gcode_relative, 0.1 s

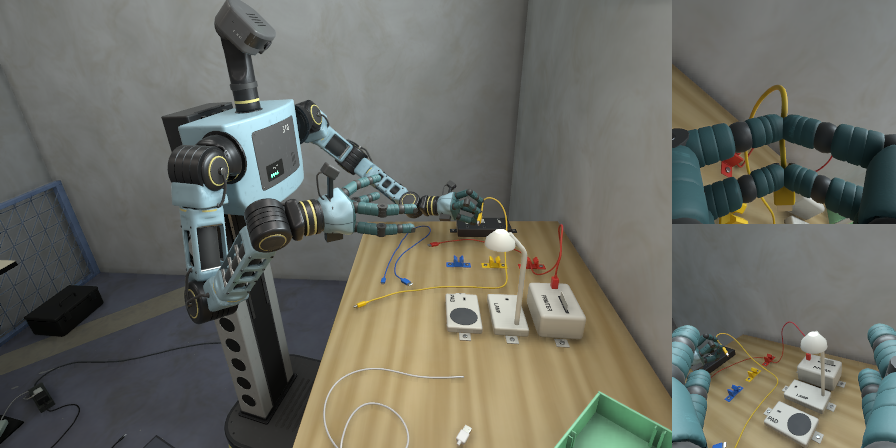R 461 -207 341, 73 68 -6, 67 -73 -11, 112, tips 19 -66 131, 19 66 131, -19 66 131, -19 -66 131. L 605 255 137, 99 -14 9, -15 -54 83, 0, tips 19 5 110, 19 -6 110, -19 -6 109, -19 6 109. Base. Camera 645 -829 617, -39 82 -43, 92 38 -11

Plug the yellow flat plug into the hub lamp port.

T2 G91 G1 X5.8 Y11.7 Z-1.6 A4.4 B0.7 C2.6 S0.0
